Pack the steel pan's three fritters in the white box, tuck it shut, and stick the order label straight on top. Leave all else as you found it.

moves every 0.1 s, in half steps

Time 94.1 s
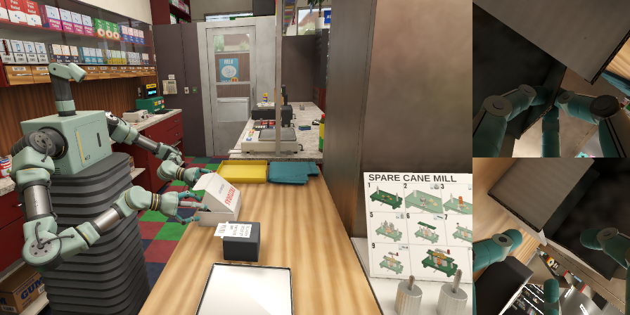C518 R460628480587535534531407517065t500459647i535520646m465520647e360623411 L474624531596520481490589545000t500507646i508494647m496497646e405616612

R451488484479516497500
R457486478481514500500
R463484472482512505500
R469482467487510509500
R476480466489510512500
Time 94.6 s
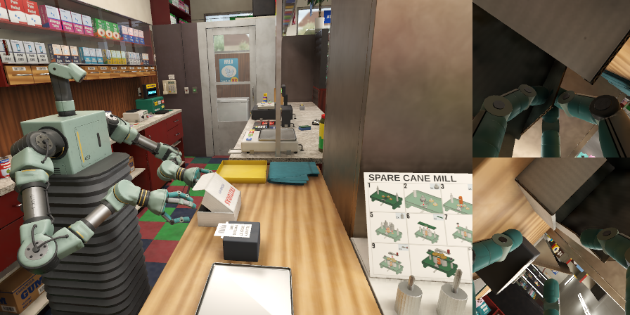C518 R452625475590539521533409526065t500459647i536520646m465520647e357624411 L474624531596520481490589545000t500507646i508494647m496497646e405616612

R479480468491510513500
R483482470493508512500
R486488478494506509500
hold
hold
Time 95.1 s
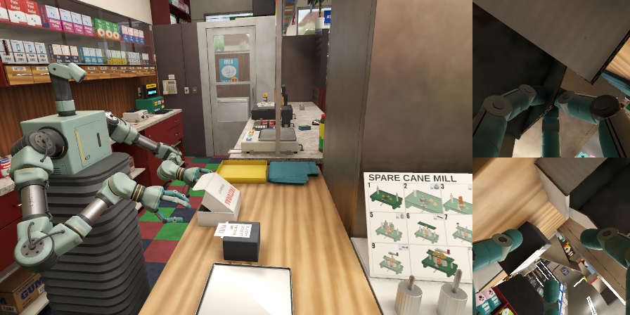C518 R448622469588546514541413528065t500459647i536520646m465520647e359620408 L474624531596520481490589545000t500507646i508494647m496497646e405616612

hold
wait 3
R499500503
R501500502
hold
hold
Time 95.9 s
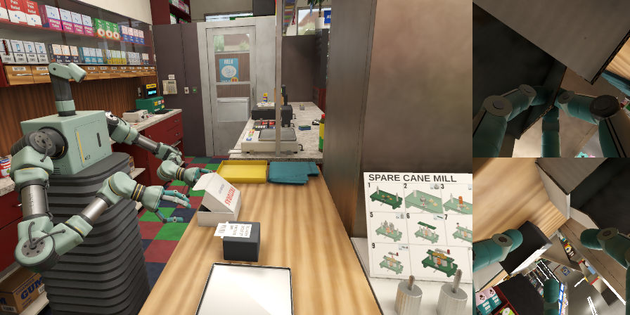C518 R449622469587547514541414529065t500459647i536520646m465520647e359620408 L474624531596520481490589545000t500507646i508494647m496497646e405616612

hold
R503468501501504513500t500501500m501500500
R508436502500506526500t500504499i495498499m505497499
R514406503499510539500t500501500i499500500m501500500e627412513
R514398507498510544500
R519404519497510547500m499501500
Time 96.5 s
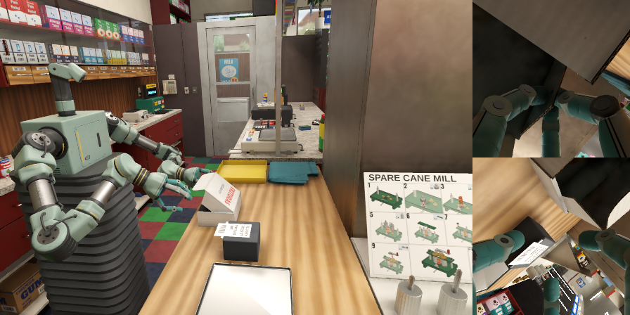C518 R451611469579561510557422526061t500461647i534520646m467520646e375610410 L474624531596520481490589545000t500507646i508494647m496497646e405616612

R523414533497510547500m499500500
R532430553497512547500
R536444572499512546500
R544460591499512546500
R549472606501512547500e596402616
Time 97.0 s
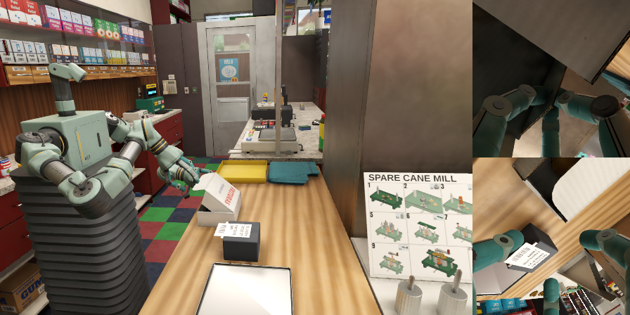C518 R457598479556583504580444521063t500461647i534520646m466520646e399583421 L474624531596520481490589545000t500507646i508494647m496497646e405616612

R553486616502512544500
R556494624502512544500
R557506625501512542500
R557516622503512541500e551460669 Li484511489m514509490
R552534611502510537500 Lt500495496i489508492m508506493
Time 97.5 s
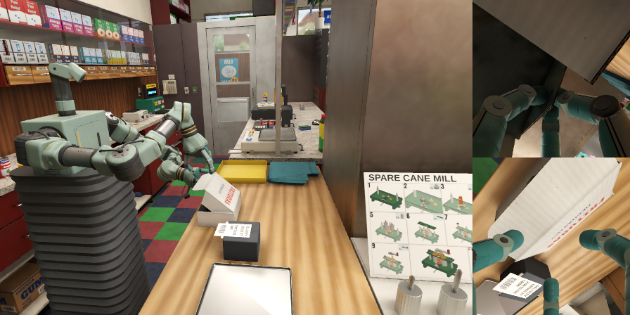C518 R468598503528596501595472513063t500461647i534520646m466520646e414569449 L474624531596520481490589545000t500507646i508494647m496497646e405616611

R544550595502506532500 Lt500505499i500502497m497499498
R532560572499504524500 Lt500511501i507497500m489494501
R522560550499502517500 Lt500511502i508496500m489494502
R513544527 Lt500509502i508496501
Lt500503501i504498501
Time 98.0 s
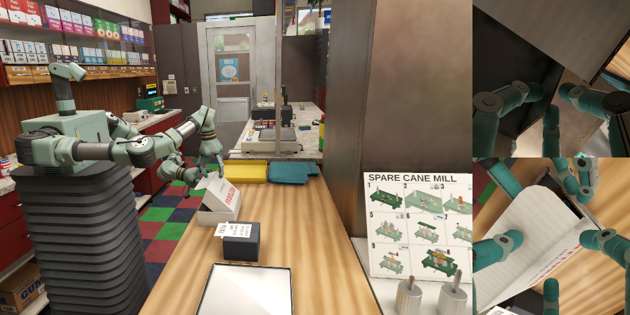C518 R474608518511599501599489510063t500461647i534520646m466520646e417569474 L474624531596520481490589545019t500518647i516491646m485492646e405616612

R499510503 Lt500501500i501500500m498499500
hold
hold
hold
hold
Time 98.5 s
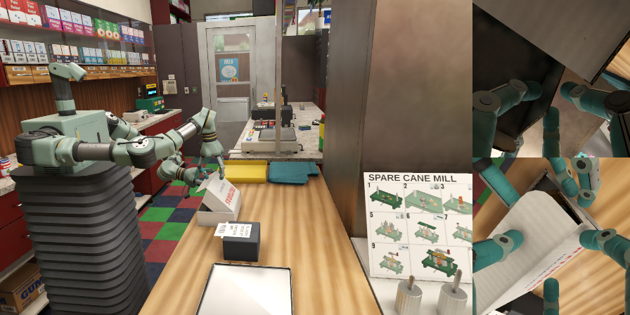C518 R475609518511599501599489510063t500460647i534520646m466520646e417570474 L474624531596520481490589545022t500519647i517490647m484491646e405616612

hold
R496500498
R495500496 L500498500
hold
hold
Rt500500499
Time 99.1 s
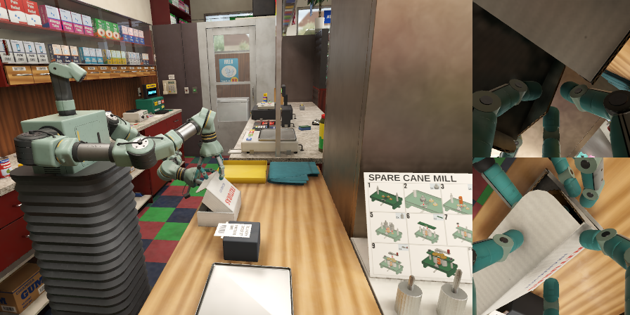C518 R474609518511599501599489510063t500461647i534520646m466520646e417570474 L474624531596520481490589545022t500519647i517490647m484491646e405616612

hold
L497500499
hold
hold
L487498499502500499500
Rt500500501 L473494498
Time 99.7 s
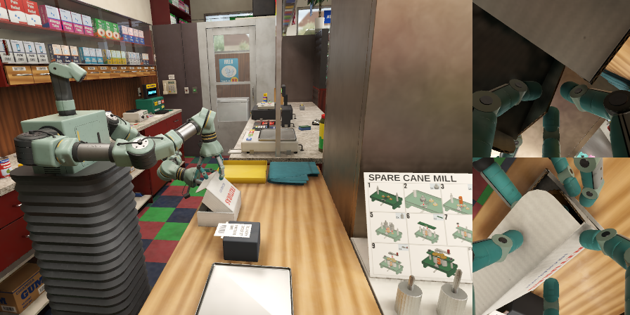C518 R475609518511599501599489510063t500460646i534520646m466520646e417570474 L473624531596520481490589545022t500519647i517490647m484491646e405616612

L458490501503500498500
L449488502
L444488510e485516510
L444488520501500502500t500503500i502499500m498499500e484510520
L457488540507508507500t500511500i509495500m490494500
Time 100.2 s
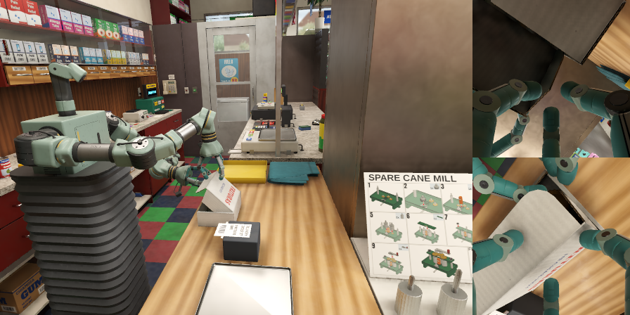C518 R474609518511599501599489510063t500461647i534520646m466520646e417570474 L463622533596521481491588547024t500521647i518490647m483490646e402619613

L474490559515518516500t500519500i516491500m483490500
L494490573523526521500t500523500i521488500m479488500
L504494573525530524500t500517500
L514496562527532523500
L524498549529534519500
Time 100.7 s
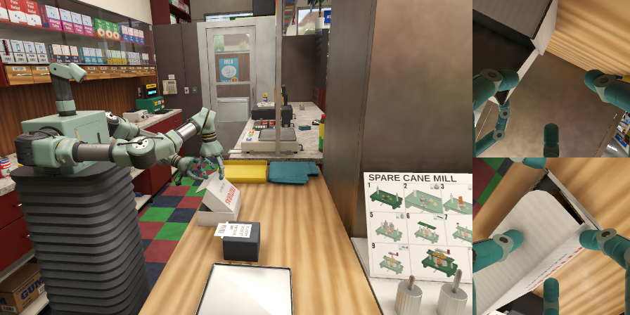C518 R474609518511599501599489510063t500460647i534520646m466520646e417570474 L463621546587537469489578562074t500545647i539478647m461478646e401604632

L533498533530538517500e505394559
L541500523530538514500e510402541
L546500516529538512500
L550502511530538509500
L553502504530540509500
